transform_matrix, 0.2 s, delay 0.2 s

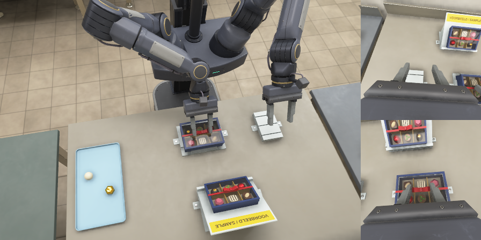R 510 -113 67, 64 -1 -77, -3 -100 -1, 48. L 560 136 147, 67 -3 -74, -4 -100 1, 60. Camera 827 -290 851, -43 12 -89, 22 97 3
right matrix: 0.770 -0.030 0.638 0.510 -0.028 -1.000 -0.013 -0.113 0.638 -0.008 -0.770 0.067; gripper: 0.048
left matrix: 0.743 -0.041 0.668 0.560 -0.027 -0.999 -0.031 0.136 0.668 0.005 -0.744 0.147; gripper: 0.060

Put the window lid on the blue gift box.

right matrix: 0.770 -0.030 0.637 0.510 -0.029 -1.000 -0.013 -0.113 0.638 -0.008 -0.770 0.060; gripper: 0.044
